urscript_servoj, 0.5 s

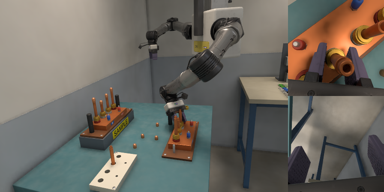R joints 5 102 -13 138 -87 76 -135, 308 -399 323, 0 0 -100, 0 -100 0, 94. L joints 68 44 -114 112 59 -102 3, 353 314 77, -15 63 -77, 97 23 0, 31. Torso joints 499. Base. Camera 675 1197 519, -16 -94 -30, -98 19 -8
servoj([0.0873, 1.7848, -0.2189, 2.4020, -1.5196, 1.3275, -2.3496]) # right
rq_move(0) # right
servoj([1.1864, 0.7753, -1.9888, 1.9552, 1.0279, -1.7793, 0.0497]) # left
rq_move(171) # left
set_torso([0.499])
set_base([0.000, 0.000, 0.0000])

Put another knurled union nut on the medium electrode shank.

servoj([0.0905, 1.7873, -0.2188, 2.4002, -1.5161, 1.3278, -2.3523]) # right
servoj([1.2025, 0.9337, -2.2317, 2.2415, 0.1785, -1.5473, -0.7271]) # left
rq_move(255) # left
set_base([0.000, 0.000, -0.0004])
